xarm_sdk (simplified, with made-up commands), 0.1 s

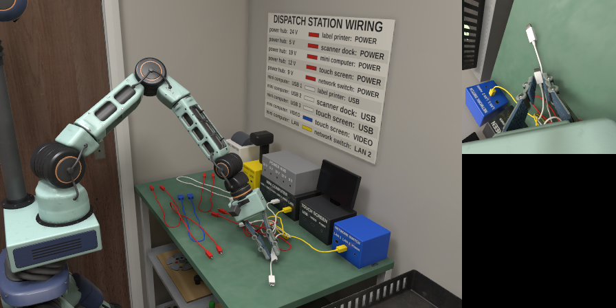R 554 -244 31, 27 -45 -85, -72 49 -49, 18. Base. Camera -63 -1112 730, 45 82 -35, 88 -48 1
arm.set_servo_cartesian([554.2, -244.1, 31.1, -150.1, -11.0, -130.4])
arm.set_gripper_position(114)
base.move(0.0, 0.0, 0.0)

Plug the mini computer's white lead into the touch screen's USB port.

arm.set_servo_cartesian([555.1, -244.5, 30.1, -150.6, -11.1, -129.8])
arm.set_gripper_position(103)
base.move(-0.1, 0.0, 0.0)
